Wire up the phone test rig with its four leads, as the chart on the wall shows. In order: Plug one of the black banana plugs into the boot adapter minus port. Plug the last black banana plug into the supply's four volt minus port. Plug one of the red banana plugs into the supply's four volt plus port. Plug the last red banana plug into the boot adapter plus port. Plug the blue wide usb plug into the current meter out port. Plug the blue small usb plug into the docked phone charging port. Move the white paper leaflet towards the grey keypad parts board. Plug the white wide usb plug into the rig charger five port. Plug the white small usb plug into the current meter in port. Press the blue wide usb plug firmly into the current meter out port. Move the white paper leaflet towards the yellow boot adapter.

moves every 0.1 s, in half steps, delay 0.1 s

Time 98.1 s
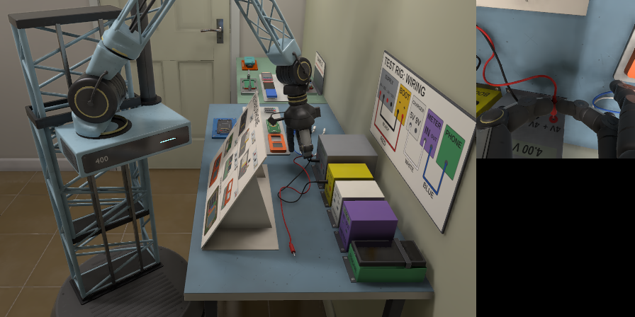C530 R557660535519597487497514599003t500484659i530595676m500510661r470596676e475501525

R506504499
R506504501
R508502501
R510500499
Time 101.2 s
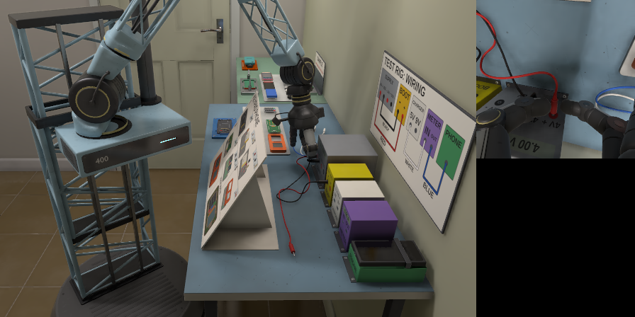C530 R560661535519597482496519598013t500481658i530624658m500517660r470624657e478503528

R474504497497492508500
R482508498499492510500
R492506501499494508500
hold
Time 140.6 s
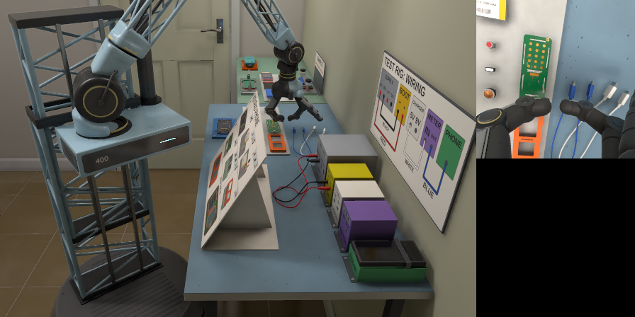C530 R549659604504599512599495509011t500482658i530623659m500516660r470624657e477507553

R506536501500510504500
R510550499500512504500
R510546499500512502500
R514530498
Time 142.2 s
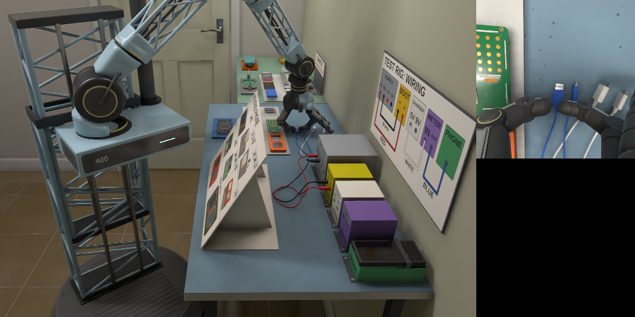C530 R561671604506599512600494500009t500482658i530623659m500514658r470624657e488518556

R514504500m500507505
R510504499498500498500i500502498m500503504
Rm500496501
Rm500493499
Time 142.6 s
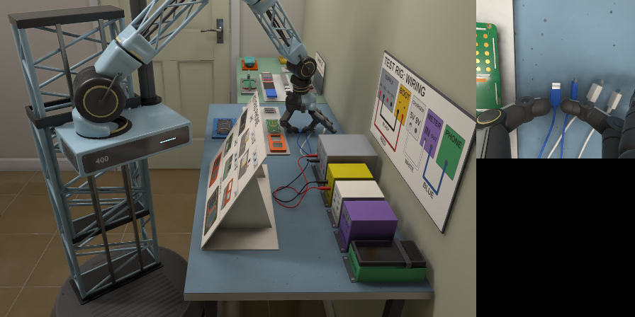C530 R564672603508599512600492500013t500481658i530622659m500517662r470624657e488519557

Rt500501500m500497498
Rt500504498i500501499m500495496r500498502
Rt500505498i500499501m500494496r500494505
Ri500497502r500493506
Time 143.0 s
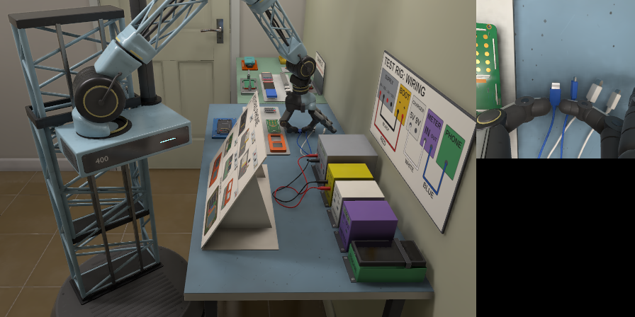C530 R564671604509599511600491500010t500481658i530621660m500515660r470624658e488518557

Ri500497503
Rt500505498i500496503m500493497r500493505
Ri500492506r500493505
Rt500506498m500492496r500492506
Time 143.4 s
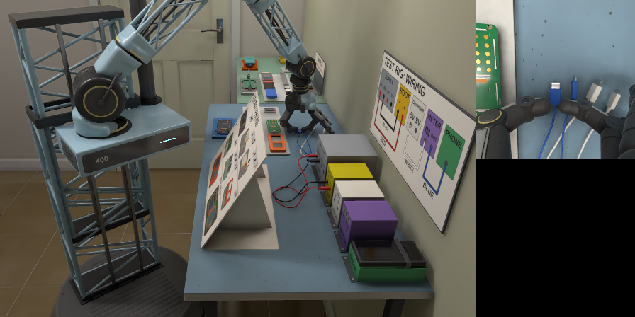C530 R564671603509599511600491500010t500482658i530618663m500515660r470617664e488518557

Rt500506497i500492506m500491495r500492505
R500496500t500507497i500494504m500490495r500493505
R498486500i500496502m500489494r500496502
R498476500t500508496i500499500r500496502
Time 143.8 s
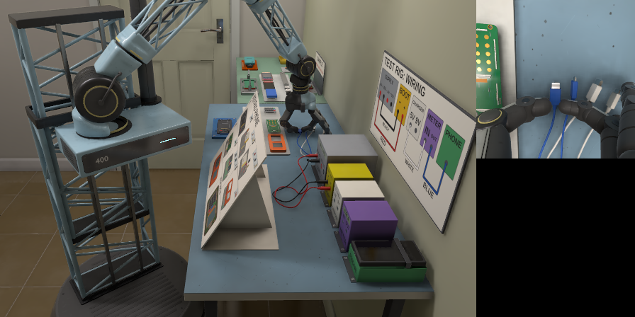C530 R564671604509599511600491500009t500482658i530608670m500515660r470607671e488518557

R498472500i500498501m500488494r500498501
R500468498i500495503m500487493r500496502
R500458496500502496500t500509495i500494504m500486492r500495502
R499434490503504492500
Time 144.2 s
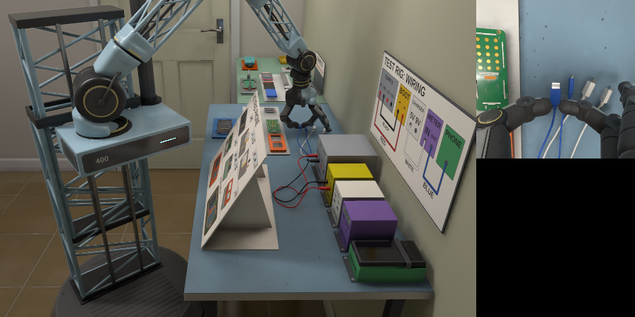C530 R564665603509599511600491500009t500482658i530604672m500515661r470603673e485515556

R498410486503508488500i500496502r500495503
R500390482504510486500i500499500r500496502
R500384482504510484500
R500382482506508485500i500498501r500497501
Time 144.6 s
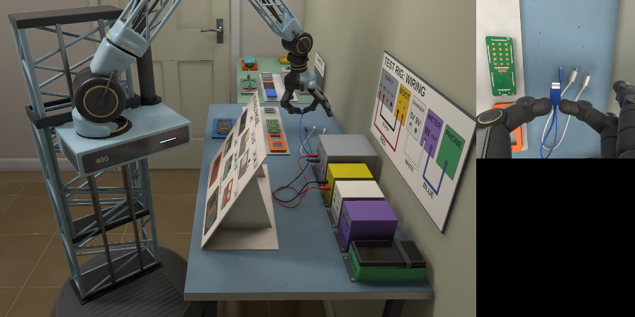C530 R564647601518597513598483494009t500482658i530600674m500515661r470597675e475505552

R500382480506508485500i500496502
R500382480506510487500
R498384482504510486500
R500384482506510485500
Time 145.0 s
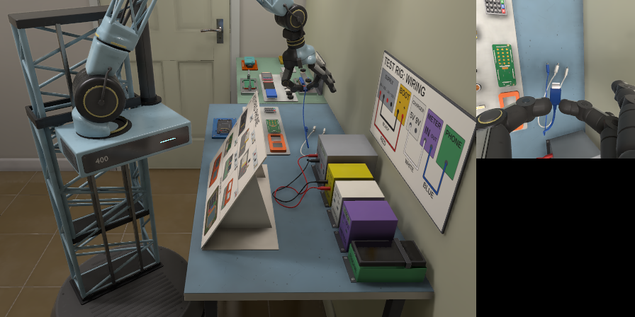C530 R564623597529594516595473487009t500482658i530597676m500515661r470595676e459493546

R500384482506508485500
R500382480506508485500
R502384480506508485500
R500384480508510485500
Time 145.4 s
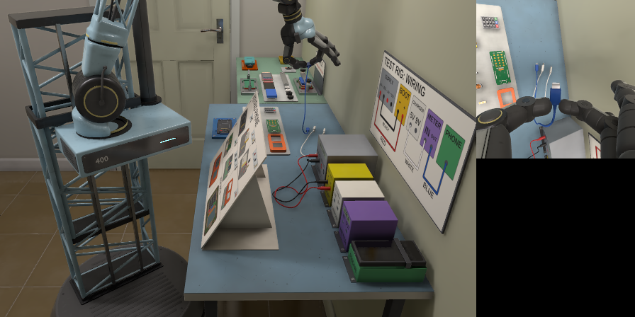C530 R565599593540590517591463480009t500482658i530597676m500515661r470595676e443485540

R500384480508510487500
R500382480508508487500
R502384482506508485500
R501384478508510485500
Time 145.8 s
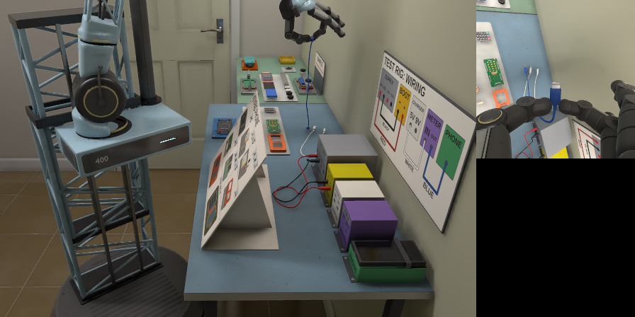C530 R565575589550584519585456472009t500482658i530597676m500515661r470595676e430481534

R497386471508510485500
R497390457508512487500
R497396445507516489500
R496408429507518491500
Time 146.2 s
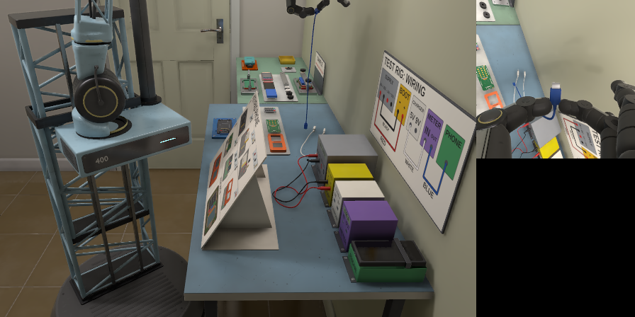C530 R565553582560578519578449463009t500482658i530597676m500515660r470595676e418478529

R494422415507520493500
R494436403507522495500
R493452394506524499500
R491468388506526501500
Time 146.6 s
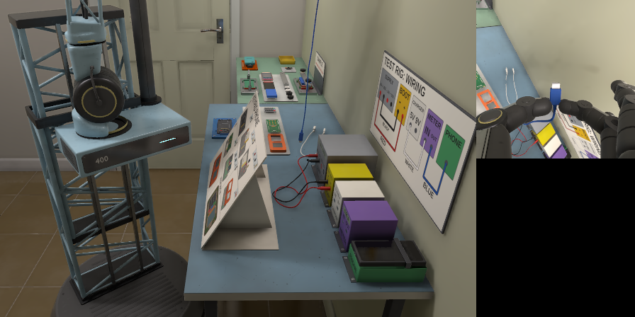C530 R564538565566574514569448450009t500482658i530597676m500515661r470595676e408477524

R492482384504526500500
R490492384504526502500
R488500382502526502500
R490504382502528502500
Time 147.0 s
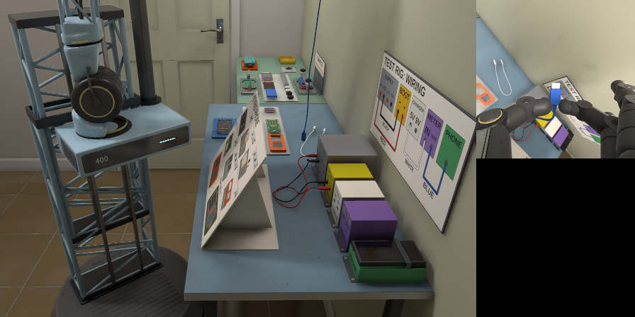C530 R562534542567574505560451436009t500482658i530597676m500515661r470595676e402477522

R490504382502526502500
R490502382504526500500
R490502382502526500500
R488502384502528500500
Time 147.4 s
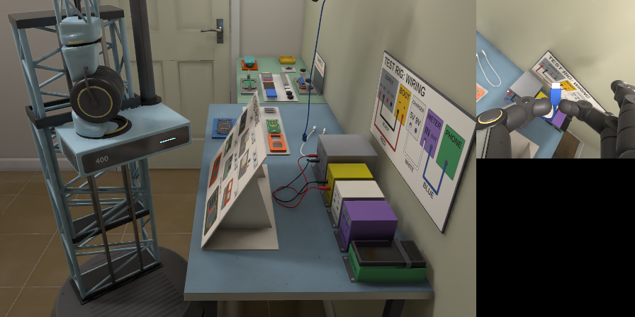C530 R560535520566575496549453427009t500482658i530597676m500515661r470595676e398477521

R488502384502528498500
R490504382502526498500
R490502382502526496500
R490502382500526496500
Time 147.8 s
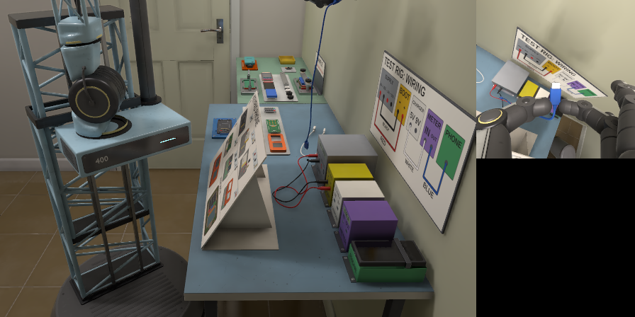C530 R558535496565575486534454418009t500482658i530597676m500515661r470595676e398477521

R490502382500526496500
R490502382501526494500
R490502382503526494500
R488502384501526494500
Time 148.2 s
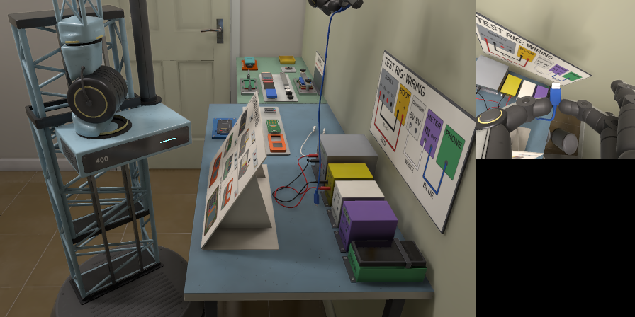C530 R556536469564572474516455412009t500482658i530597676m500515661r470595676e400477520

R488502382501526492500
R486508383501526492500
R479518387503524492500
R470534396505524495500
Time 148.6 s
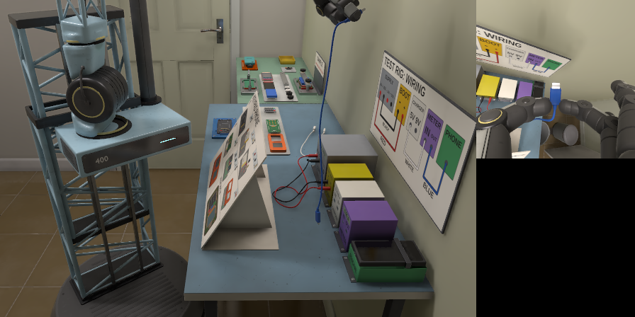C530 R553537446562570464498456410009t500482658i530597676m500515661r470595676e404477519

R458556410506522499500
R450572429506518503500
R443586451507514505500
R439594468509510507500
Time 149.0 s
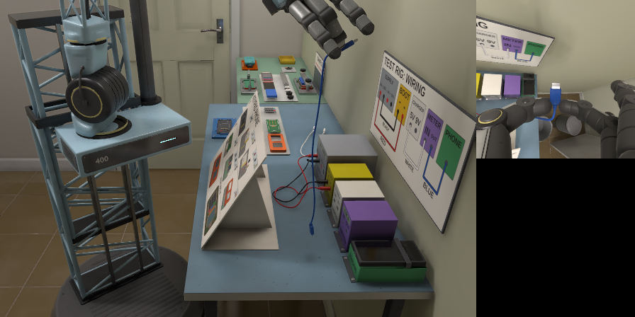C530 R544549428557572459485460409009t500482658i530597676m500515661r470595676e408477518

R438598480509508509500
R439600487509508511500
R439600487511508511500
R447606490513508512500
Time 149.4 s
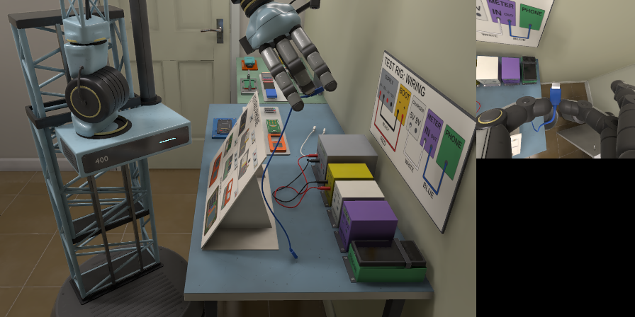C530 R533566425551576461482465408009t500482658i530597676m500515661r470595676e408477517

R461610491514506516500
R482612496516504518500e575510483
R506614501519504522500e601516478
R525616507521502525500
